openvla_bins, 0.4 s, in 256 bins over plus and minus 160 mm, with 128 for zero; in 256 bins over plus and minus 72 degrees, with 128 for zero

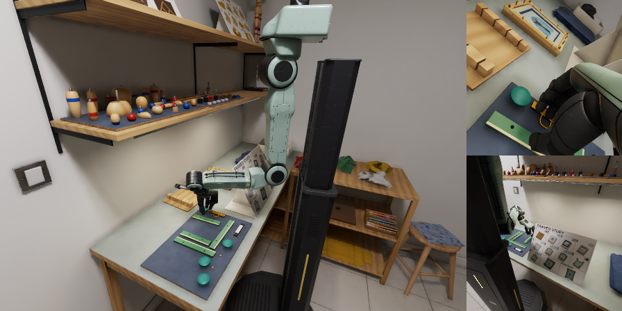R -138 271 1095, -3 92 39, 39 -35 86, 33, tips 20 30 149, 31 82 150, 9 82 150, -13 49 79. Base. Camera 741, 3 -93 -38

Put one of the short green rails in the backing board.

129 144 126 128 127 128 74 128 128 128 128 128 128 128 128 128 128 128 128 128 128 128
